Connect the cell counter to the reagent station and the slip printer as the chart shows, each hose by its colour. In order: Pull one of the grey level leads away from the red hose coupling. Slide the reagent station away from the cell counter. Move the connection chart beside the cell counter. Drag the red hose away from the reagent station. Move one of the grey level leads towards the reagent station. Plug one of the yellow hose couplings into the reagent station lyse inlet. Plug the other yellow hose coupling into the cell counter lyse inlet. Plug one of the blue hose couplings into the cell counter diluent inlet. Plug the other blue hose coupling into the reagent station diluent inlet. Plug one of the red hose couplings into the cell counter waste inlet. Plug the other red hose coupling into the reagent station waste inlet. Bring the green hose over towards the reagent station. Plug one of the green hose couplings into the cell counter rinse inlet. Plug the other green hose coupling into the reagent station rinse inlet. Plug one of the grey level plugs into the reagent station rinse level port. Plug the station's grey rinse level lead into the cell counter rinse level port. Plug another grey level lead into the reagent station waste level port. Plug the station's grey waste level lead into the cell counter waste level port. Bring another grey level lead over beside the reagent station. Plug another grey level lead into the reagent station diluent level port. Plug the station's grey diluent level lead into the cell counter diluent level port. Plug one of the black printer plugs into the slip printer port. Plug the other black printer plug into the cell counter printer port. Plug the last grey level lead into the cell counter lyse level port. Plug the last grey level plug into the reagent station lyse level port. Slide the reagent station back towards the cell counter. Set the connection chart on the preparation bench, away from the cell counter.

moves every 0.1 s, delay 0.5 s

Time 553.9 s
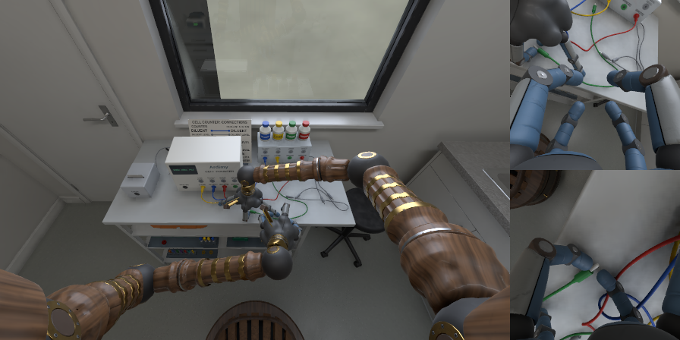C551 R492729372500600500520500598013t500483662i646500658m500516663r357500661e581613341 L525687341514564576528424558057t500538679i538500679m500462679r462500679e415669278 E500550

Rt500503497i499500501m500495496r497500497
Rt500509493i494500505m500487490r500499500
Rt500513491i492500506m500484486r503500503
Rt500509494i492500506m500488490r504500503
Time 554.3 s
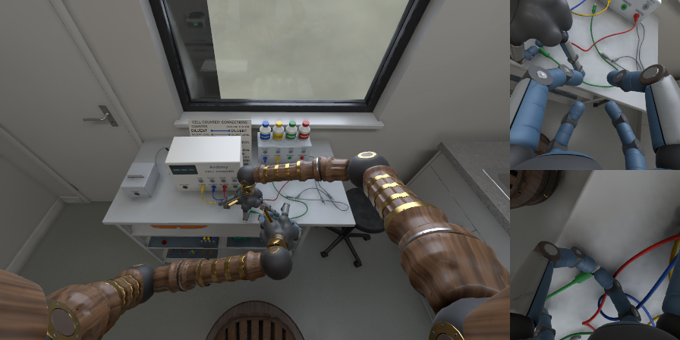C551 R492729372500600500520500598002t500489664i646500658m500511664r358500661e581613341 L525687341514564576528424558057t500538679i538500679m500462679r462500679e415669278 E500550

Ri492500506m500487490r504500503
Rt500509493i492500505m500486489r504500503
Ri492500505m500485488r505500504
R500499499t500510492i493500505r505500503
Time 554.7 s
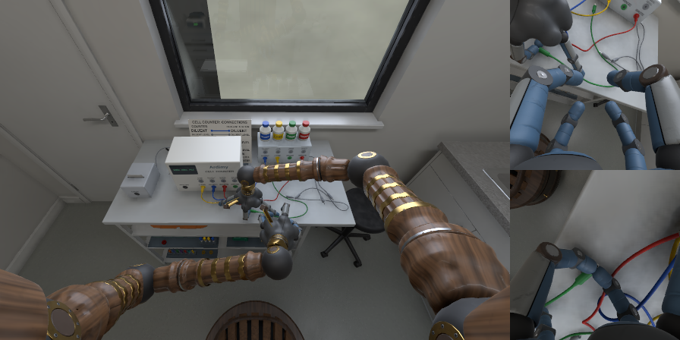C551 R492729372500600500520500598000t500490662i641500661m500508662r360500663e581613341 L525687341514564576528424558057t500538679i538500679m500462679r462500679e415669278 E500550

R500497499t500511492m500484487r503500502
R500494499t500511491i494500504m500483486
R500489499i492500504m500483485r505500503
R500484499t500509493i492500504m500486489r507500504
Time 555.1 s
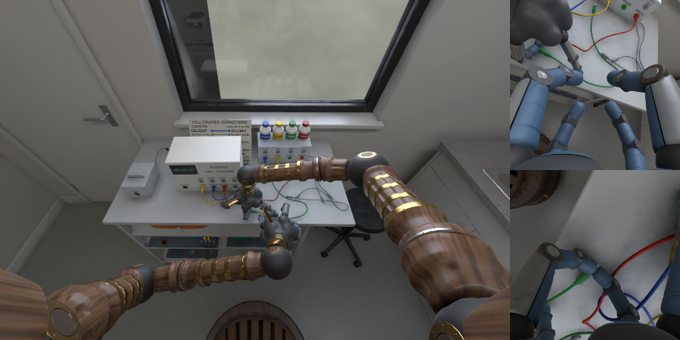C551 R492728372500600500520500598000t500490662i632500667m500509662r364500666e581613341 L525687341514564576528424558057t500538679i538500679m500462679r462500679e415669278 E500550

R500480499t500507495i491500504m500489492r508500505
R500483499i493500504r508500504e502490504
R500491499r507500504
Ri497500502
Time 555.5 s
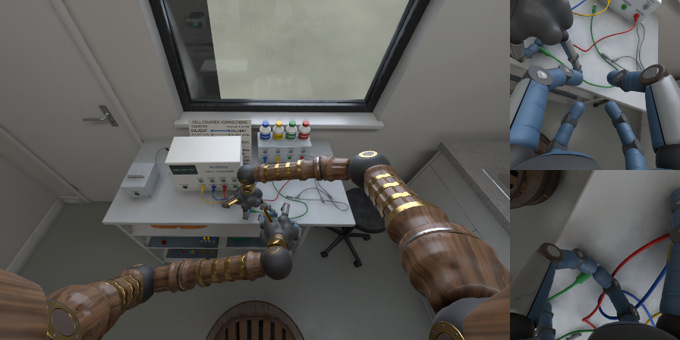C551 R492726372500600500520500598000t500491662i626500672m500509662r368500669e582612341 L525687341514564576528424559057t500538679i538500679m500462679r462500679e415669278 E500550

Rr505500502
hold
hold
R500486499t500508494m500488491r502500501
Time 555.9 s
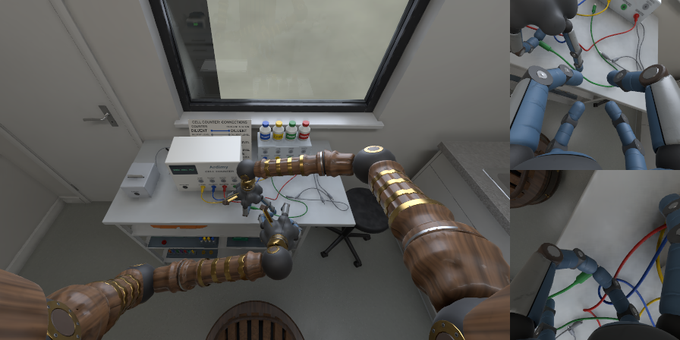C551 R492719372500600500520500598000t500491663i617500676m500509663r378500674e584608343 L525687341514564576529424558057t500538679i538500679m500462679r462500679e415669278 E500550

R501473499500501501500t500509493m500487489r502500501
R508466503499504505500t500510492m500485488e523487499
R515465506497508510500t500511490m500483485e539490492
R520469508496511513500t500513489m500480483e546498485
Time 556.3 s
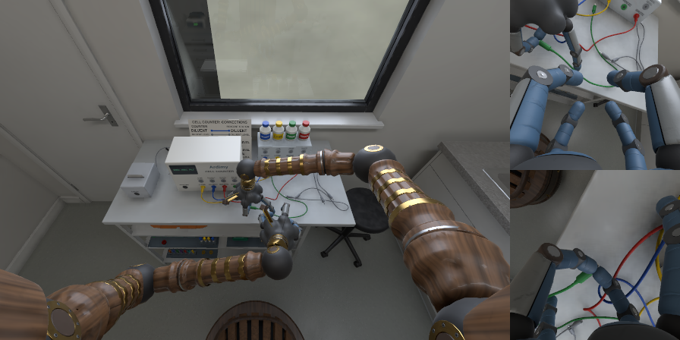C551 R492720372500600500520500598000t500491663i616500677m500509663r383500676e584608342 L525687341514564576528424559057t500538679i538500679m500462679r462500679e415669278 E500550

R523476508496512514500t500515487m500478480e546505480
R522481509495511515500t500517485m500475477e542509477
R521483509494511514500t500518484m500473474 L500498500
R520484508493511514500t500517485i499500500m500475476 L499488503
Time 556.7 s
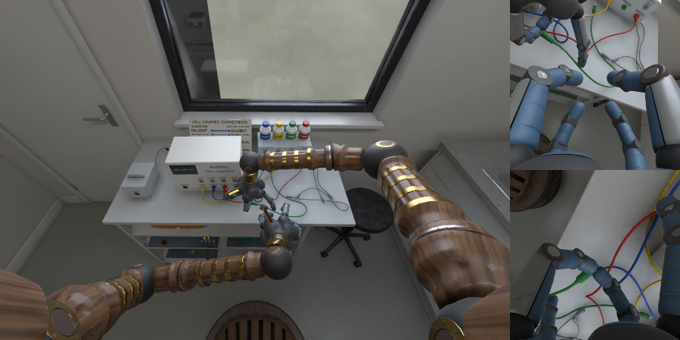C551 R495706374492600499526503597000t500491663i616500677m500509663r384500677e595603342 L525687341515564576528424558057t500538679i538500679m500462679r462500679e416669278 E500550

R520485508493511514500t500515487m500477479r502500501 L497478509
R520486508493510514500t500516486m500476478r501500500 L496474522e507501502
R519487508492510514500t500517484m500474475 L495476534501500499500e506500503
R518488508491510513500t500514487i499500501m500478480r502500501 L494485533504498494500e497499502
